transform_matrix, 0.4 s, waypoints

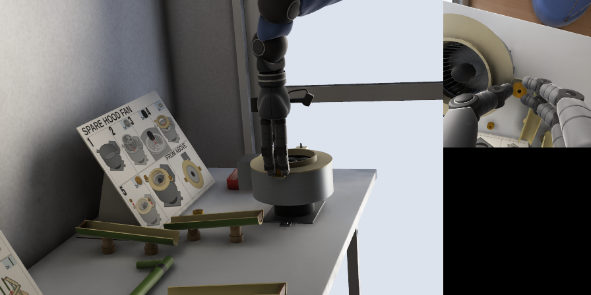R 710 -173 951, 0 0 -100, -32 95 0, 12, tips 0 -18 176, 15 18 178, -15 17 177. Base. Camera 38 1237 1412, 48 -84 -26, -87 -48 -9
matrix: -0.947 -0.322 -0.002 0.710 -0.322 0.947 0.002 -0.173 0.001 0.003 -1.000 0.951; gripper: 0.012; thumb: 0.000 -0.018 0.176; index: 0.015 0.018 0.178; middle: -0.015 0.017 0.177
base: 0.000 0.000 0.000

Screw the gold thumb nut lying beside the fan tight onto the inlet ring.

matrix: -0.909 0.418 -0.003 0.707 0.418 0.909 -0.002 -0.173 0.002 -0.003 -1.000 0.951; gripper: 0.000; thumb: 0.000 -0.007 0.172; index: 0.015 0.011 0.175; middle: -0.015 0.009 0.175
